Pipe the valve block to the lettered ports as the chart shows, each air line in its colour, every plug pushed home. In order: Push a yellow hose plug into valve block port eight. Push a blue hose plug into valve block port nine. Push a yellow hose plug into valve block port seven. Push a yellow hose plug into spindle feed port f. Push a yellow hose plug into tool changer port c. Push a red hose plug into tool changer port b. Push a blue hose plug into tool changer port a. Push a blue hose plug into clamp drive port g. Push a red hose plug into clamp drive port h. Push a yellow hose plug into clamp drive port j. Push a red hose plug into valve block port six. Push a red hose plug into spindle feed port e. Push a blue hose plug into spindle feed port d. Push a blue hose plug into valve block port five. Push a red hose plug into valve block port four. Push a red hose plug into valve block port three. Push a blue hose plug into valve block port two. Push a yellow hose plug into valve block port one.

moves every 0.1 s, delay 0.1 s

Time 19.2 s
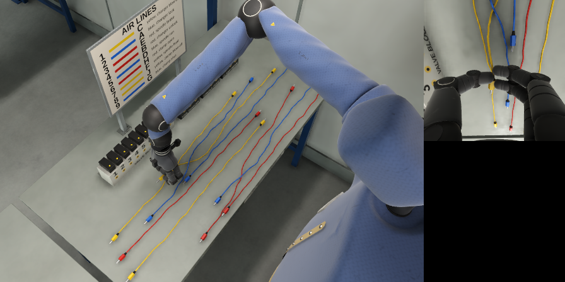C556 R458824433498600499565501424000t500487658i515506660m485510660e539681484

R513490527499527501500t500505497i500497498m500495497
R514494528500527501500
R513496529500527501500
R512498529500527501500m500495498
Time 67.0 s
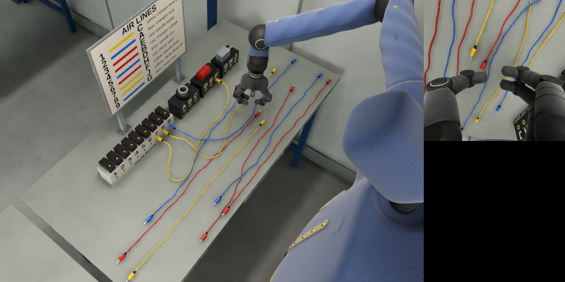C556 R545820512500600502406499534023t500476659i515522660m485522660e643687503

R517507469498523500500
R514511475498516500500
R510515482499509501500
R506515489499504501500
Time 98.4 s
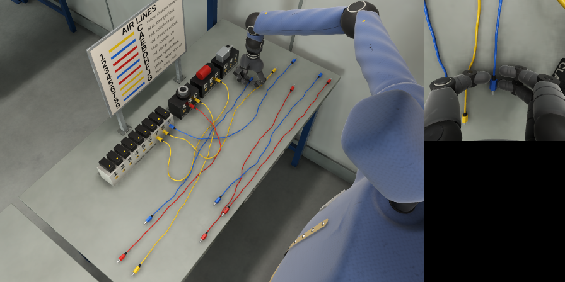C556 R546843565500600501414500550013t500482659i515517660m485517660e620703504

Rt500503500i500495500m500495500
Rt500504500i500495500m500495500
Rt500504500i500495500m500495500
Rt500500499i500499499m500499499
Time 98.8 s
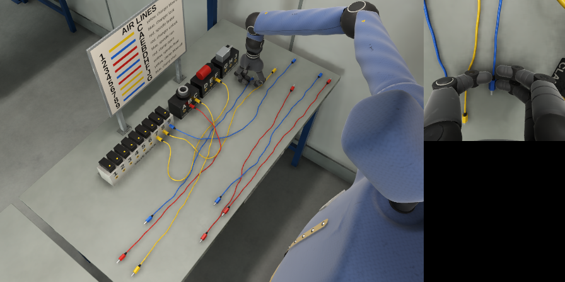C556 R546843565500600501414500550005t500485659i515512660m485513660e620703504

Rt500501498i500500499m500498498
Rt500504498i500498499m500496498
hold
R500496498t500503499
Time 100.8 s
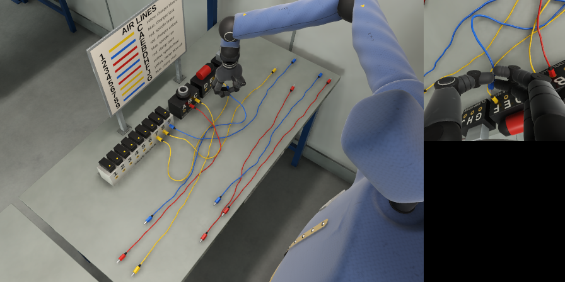C556 R517820527502600505405503469000t500488658i515507659m485510661e611687505

R464500458501473500500e466500498
R463504460501474500500e465502496
R460507462501474500500e460505495
R460511473501479501500e459507493
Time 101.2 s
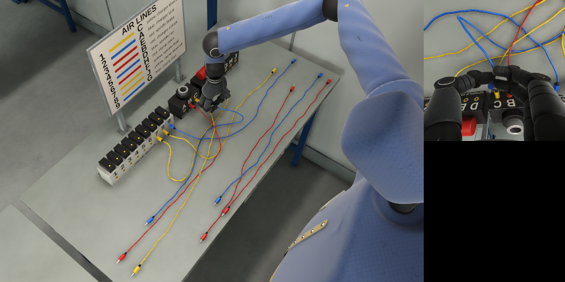C556 R501821510500600507426505433000t500488658i515506659m485510661e597686504

R465519487501486501500
R470517499500492501500
R481518505
R488511508
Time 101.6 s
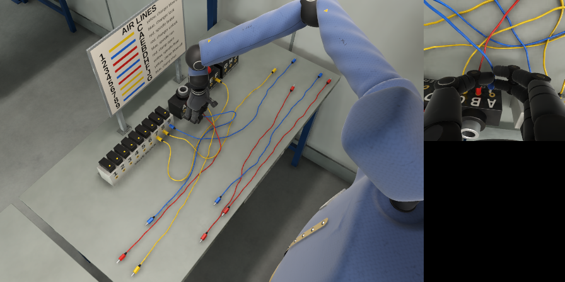C556 R484829504499600507444505418000t500488658i515506659m485510661e579691501

R494506505
R497503501
hold
hold
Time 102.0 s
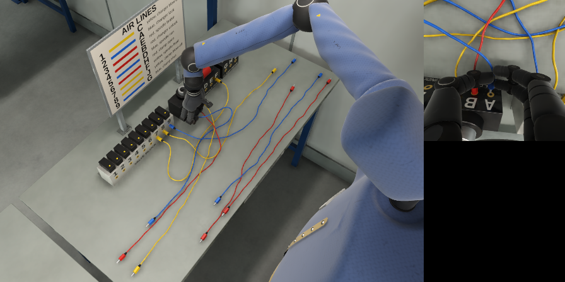C556 R482833506498600507444505418000t500488658i515506659m485510661e577692500

R499498499501500500500
hold
R500498499
hold
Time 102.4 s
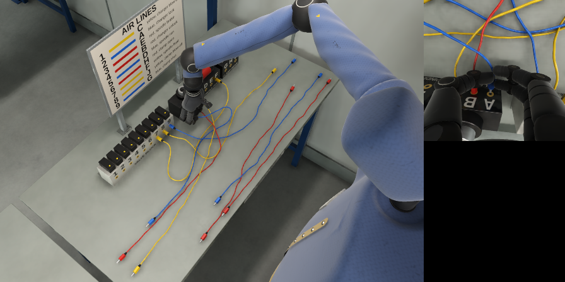C556 R481833506498600508444505418000t500488658i515506659m485510661e577692500

hold
R501498499
hold
hold
hold
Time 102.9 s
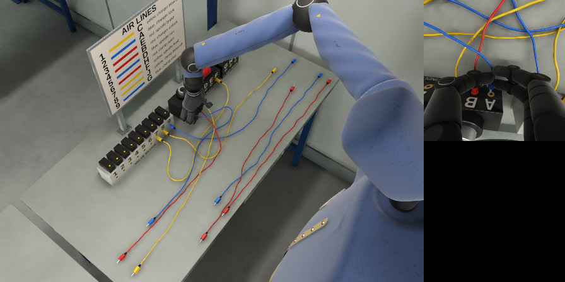C556 R482832506498600508443505418000t500488658i515506659m485510661e577692500

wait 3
R500499499502498502500
R499500499503497504500
R499500499503497504500
R499500499503497504500
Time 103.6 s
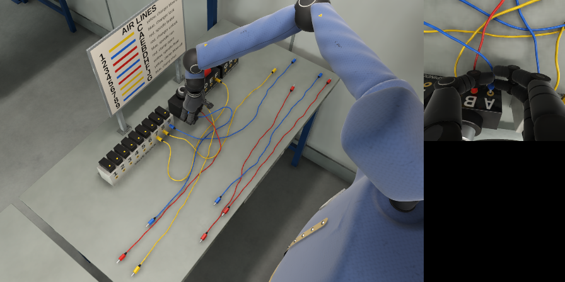C556 R481833507494599511446506416000t500488658i515506659m485510661e580692501

R498501500502498503500
R498502501
R497501501
R497500501
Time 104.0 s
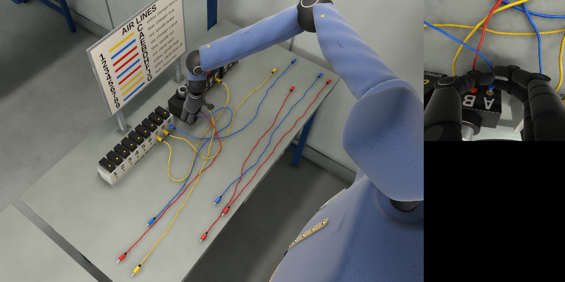C556 R480834508491599512448506415000t500488658i515506659m485510661e581693501

R496499501
R496498501
R498498500
R499498500
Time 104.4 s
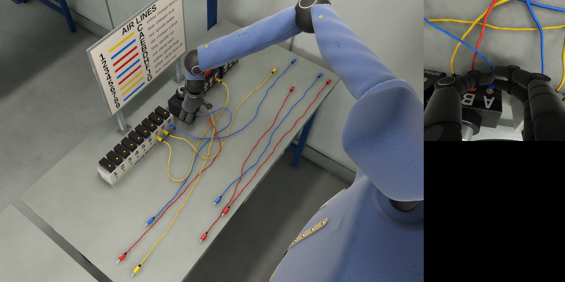C556 R479835508491599512448506415000t500488658i515506659m485510661e579694501

Rt500504498
hold
Rt500505497i500497498m500494496
R496497502t500508496i500495497m500491496
R493497504t500509495i500494497m500491495
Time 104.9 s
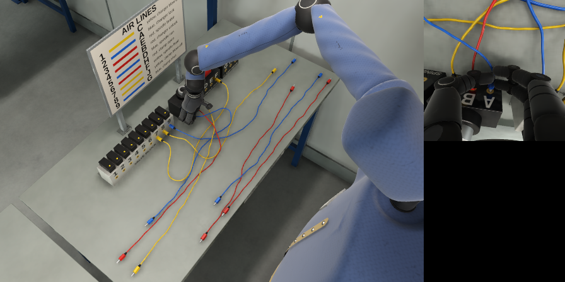C556 R478834509491599512448506415000t500489658i515506659m485510661e579694500

R491497506
R491497506i500494497m500490495
R490497506
R491497505m500490494
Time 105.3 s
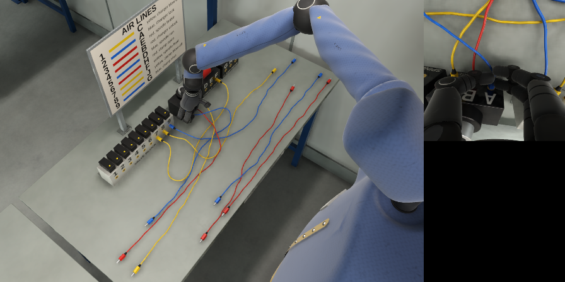C556 R477835510492599512448506415000t500489657i515506659m485510661e577694500

hold
R493496503
R496496501
R500496498
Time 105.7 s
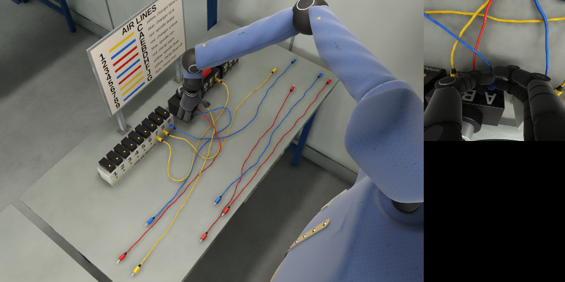C556 R477835510491599512448506415000t500489658i515506659m485510662e577694500

R501496497
R502497496
Rt500509495m500490494
hold
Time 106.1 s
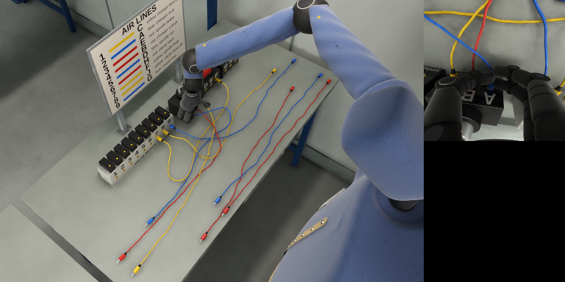C556 R477834510491599512448506415000t500489658i515505659m485510661e578694500

R502497497i500494497
Rm500490494
hold
Rt500503497i500499498m500495496
Rt500494499i500509500m500505498
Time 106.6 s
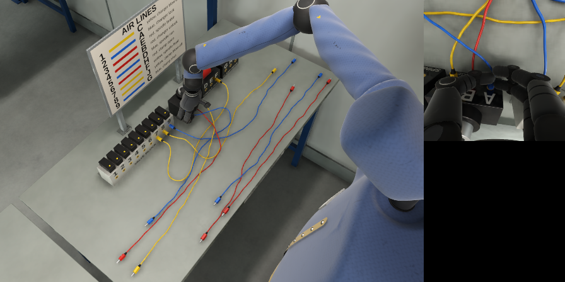C556 R477834510491599512448506415000t500489658i515506659m485510661e578694500

Rt500488502i500516501m500512499
Rt500488501i500515501m500512499
Ri500509501
Rm500503500
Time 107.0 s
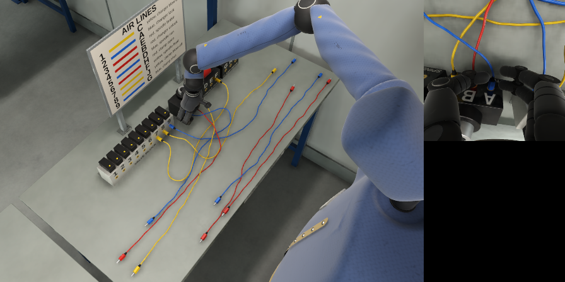C556 R477834510491599512448506415022t500477659i515521660m485521660e579694500

hold
hold
R501498498
R502497498t500501500
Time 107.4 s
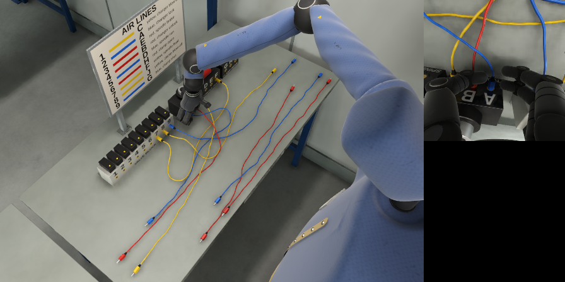C556 R477834510491599512448506415024t500476659i515522660m485522660e579694500

R504493496e502496501
R507489493
R513482490
R521477489500501500500
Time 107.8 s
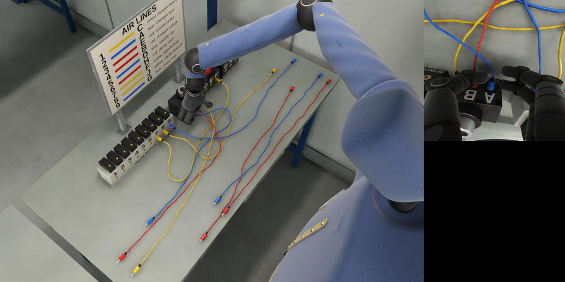C556 R481830507491599513448506415023t500477659i515522660m485522660e583691502

R532475495500504500500
R541477506499508499500e537487507
R547482519498513499500e541491506
R550488529498518499500e541497504
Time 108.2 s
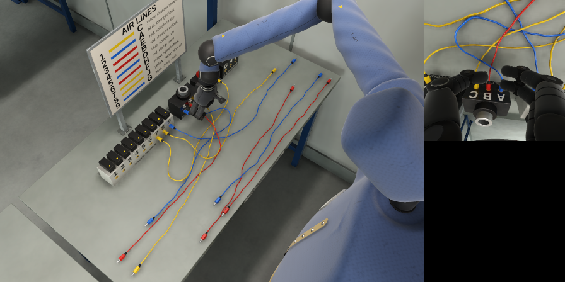C556 R497821510492599513438505422023t500477659i515522660m485522660e599685505

R552493536498522498500e540499503
R549496538498523499500e535500501
R549498539497523499500
R546496540498523499500
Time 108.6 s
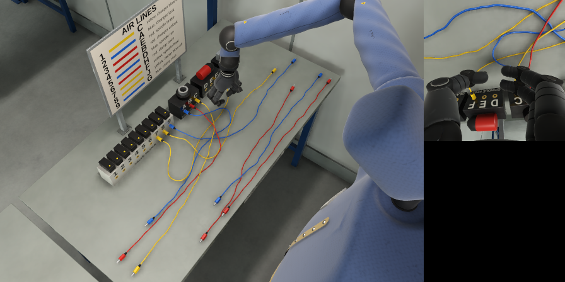C556 R519819527497599511415504447023t500477659i515522660m485522660e617684505

R548500539498524499500
R547498540498524500500e527502498
R548498541498523500500e525501498
R547497540498523500500e521502498
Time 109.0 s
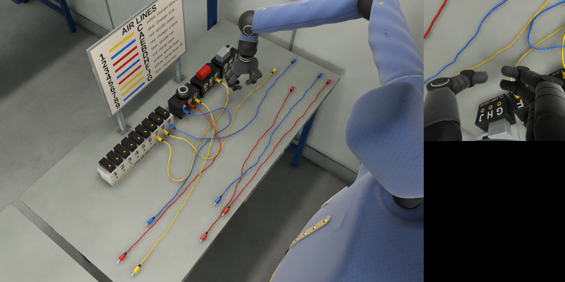C556 R540819544501600507402502480023t500477659i515522660m485522660e631685505

R548498540498523500500
R546497540499523500500
R549499540499524500500
R548498540499523501500e512506498
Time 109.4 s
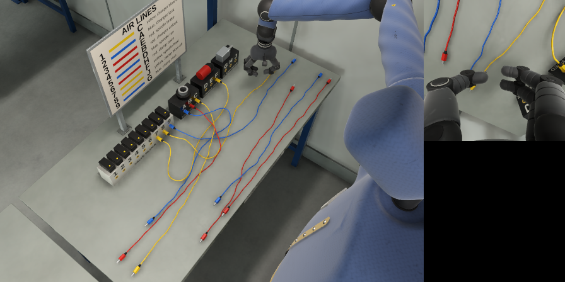C556 R562819562503600503401502516023t500477659i515522660m485522660e640687503

R547498539499523501500e508505498
R547499540499523501500e502506499
R549500541499522501500
R548503539500519501500
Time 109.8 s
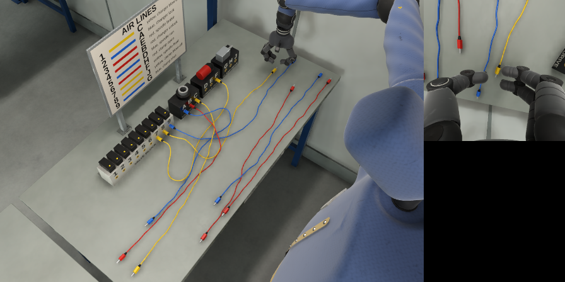C556 R582820580501600500412501548023t500477659i515522660m485522660e644688502

R543507534500513501500
R535510528501508500500
R524513519501504500500
R514515510
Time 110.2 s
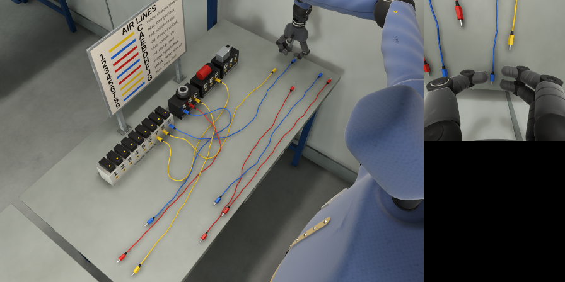C556 R598825593500600499420500561023t500477659i515522660m485522660e641694502

R505511503
R501506499
R500502498
hold
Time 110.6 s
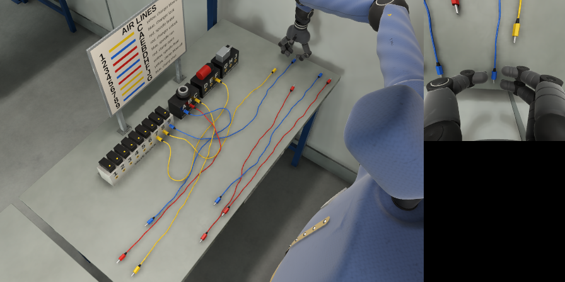C556 R599829595500600500420500560023t500477659i515522660m485522660e640696502

hold
hold
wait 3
R499498497
hold
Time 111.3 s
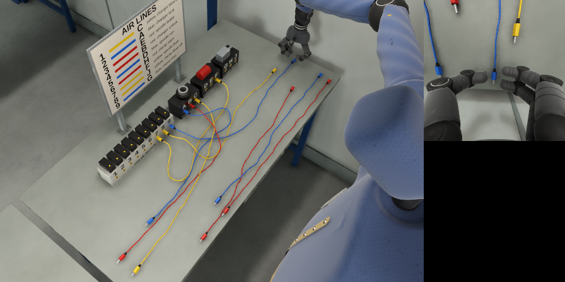C556 R599829595500600500420500560023t500477659i515522660m485522660e640696502

hold
R501497498
hold
hold
R500498498
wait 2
R501506500e483509502
R502514501e478513502
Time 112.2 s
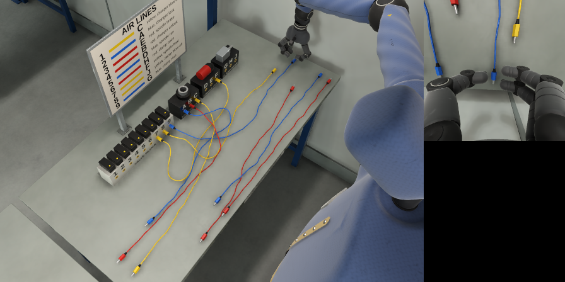C556 R599829595500600500420500560023t500477659i515522660m485522660e639697503

R502519502
R502521502
R502519500
R501514498
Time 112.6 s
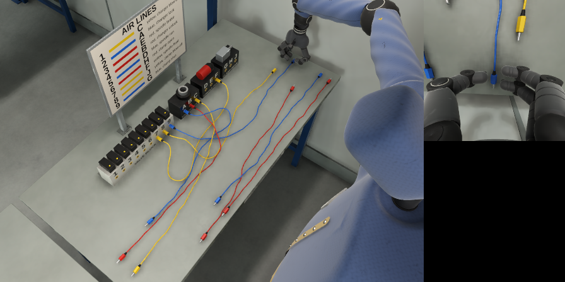C556 R600839596500600499420501560023t500477659i515522660m485522660e633703503

R501508498
R500504498
R500500498
hold
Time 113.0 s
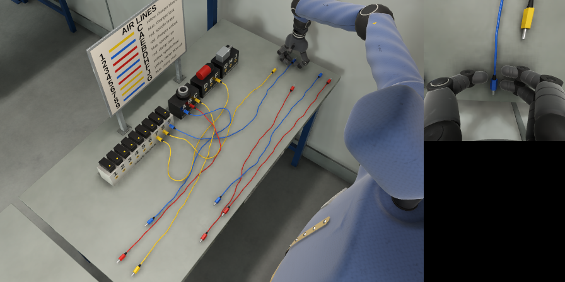C556 R600843597500600500420500560023t500477659i515522660m485522660e631705502

hold
Rt500505500i500495500m500495500
hold
Ri500495500m500495500
Rt500503500i500495500m500495500
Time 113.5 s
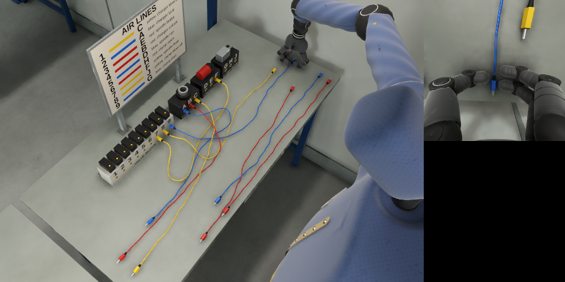C556 R600843597500600500420500560016t500480659i515518660m485519660e631705502

Rt500503500i500495500m500495500
Rt500503500i500495500m500495500
Rt500504500i500495500m500495500
Rt500501500i500495500m500499500
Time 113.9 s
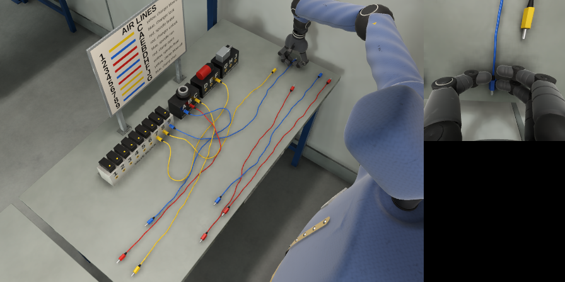C556 R600843597500600500420500560007t500484659i515513660m485513660e631705502

Rt500500499i500500499
Rt500503498i500499499m500497498
Rt500504498i500498499m500496498
hold
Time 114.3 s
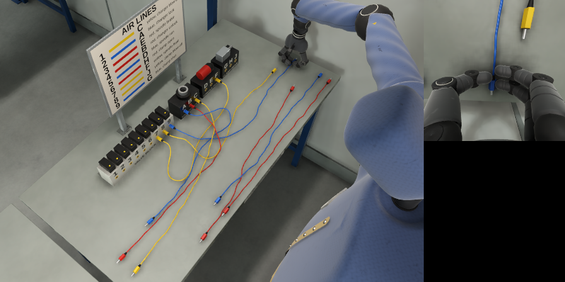C556 R600843597500600500420500560004t500485658i515510660m485513660e631705502

R500496497
R500492497
R499486496m500497499
R498481495t500502499m500497499
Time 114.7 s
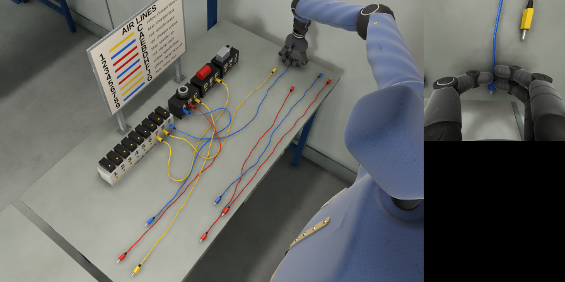C556 R600841596500600500420500560000t500487658i515508659m485511660e633703502

R497476494500497500500t500503499i500498499
R495471492500494500500m500496499
R488469488501489500500t500504498
R481472483501483499500i500497499m500495498e501482503
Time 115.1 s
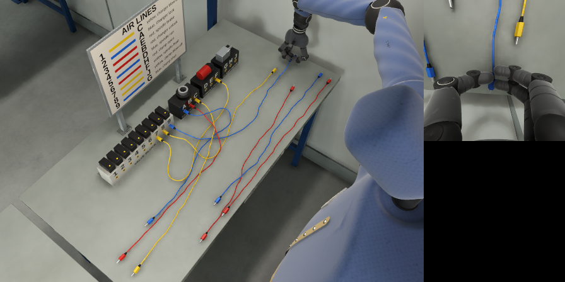C556 R598831594500600501417499555000t500487658i515508659m485510660e641695502

R473476480501478499500t500504498e496484503
R466480478501474499500
R464486475501472499500
R463490474501472499500
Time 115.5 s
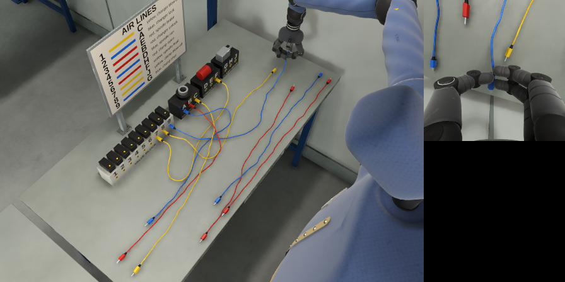C556 R585822586501600503403500523000t500488658i515507659m485510660e643688502

R463492474501472500500t500504498
R462494475501471500500
R461496475501471500500e481496504
R460498475501472501500e479494505
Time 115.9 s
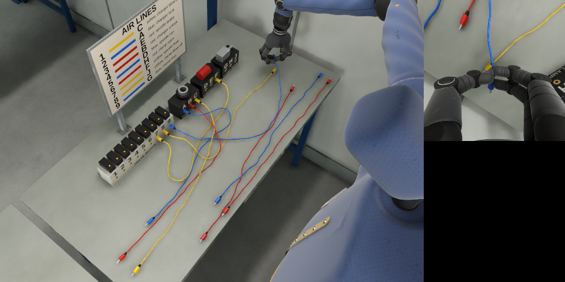C556 R571820577500600505401501485000t500488658i515507659m485510660e641686503

R461499476501472501500e480498504
R461501478501471501500e477501504
R460504480501472501500
R457507483501472501500
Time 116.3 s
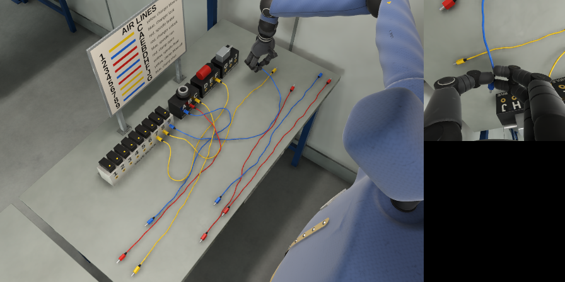C556 R551821567496600506420500440000t500488658i515507659m485510660e631683505

R458512489501476501500
R462516498501483501500
R471517504500490501500
R480516507500495501500
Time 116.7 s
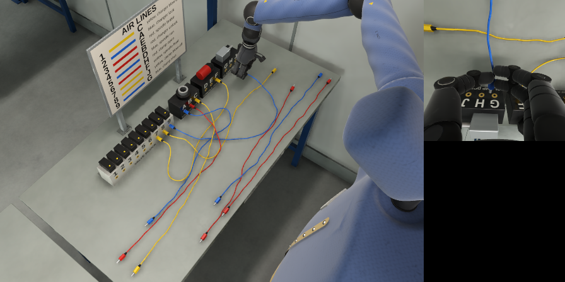C556 R535826564494600505441500419000t500488658i515507659m485510660e619685505

R488511508
R493506504
R496502501
R499499500
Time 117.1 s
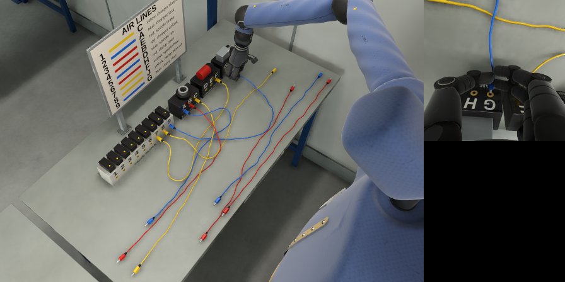C556 R529833567493600504445500417000t500488658i515507659m485510660e609690505

hold
hold
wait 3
R501498499
hold
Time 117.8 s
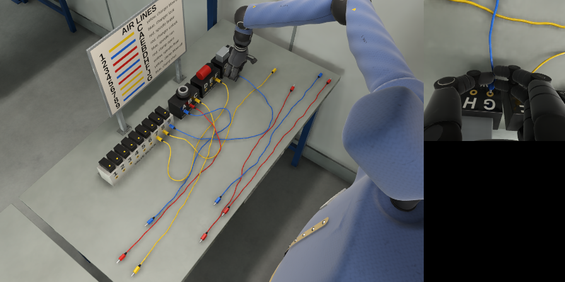C556 R528833568493600504444500417000t500488658i515507659m485510660e609690505

hold
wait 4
R498500500502499502500e497503500
R496501501504498504500e503503500
R497501501
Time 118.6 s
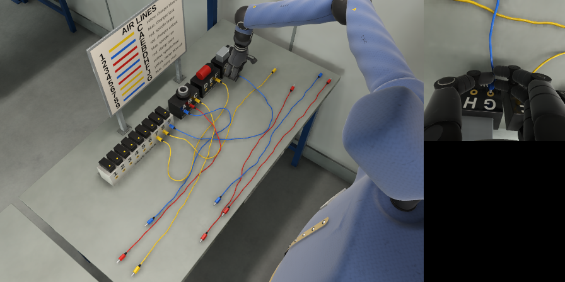C556 R528833568491599506445500416000t500488658i515507659m485510660e611690505

R497501500501499501500
R496502500
R497501501
R497499501
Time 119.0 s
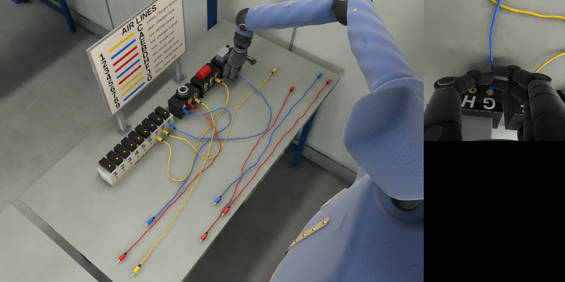C556 R526835569490599508447501416000t500488658i515507659m485510660e610691505

R497498501
R497498501
R498498500
hold
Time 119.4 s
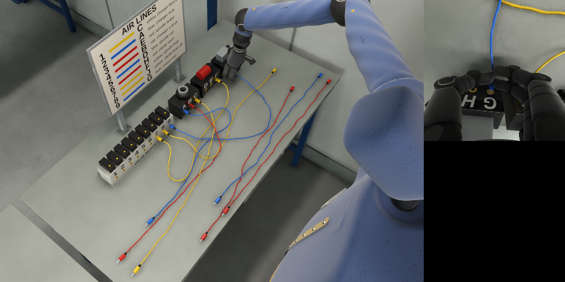C556 R526835570490599508446501416000t500488658i515507659m485510660e608691505

hold
R495497502t500506497i500495498m500493497
R492496504t500508495i500494496m500491495
R489496505t500509495
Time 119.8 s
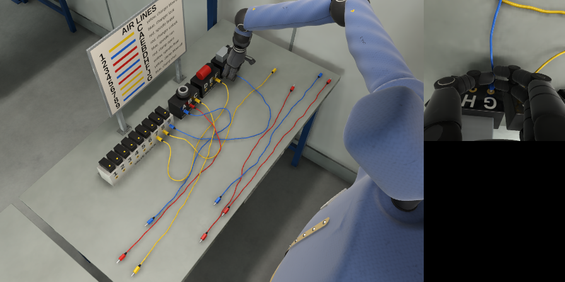C556 R525835571489599508446501416000t500488658i515506659m485510661e607692505

R488496507i500494497
R487496507m500490495
R489497506
R489497506
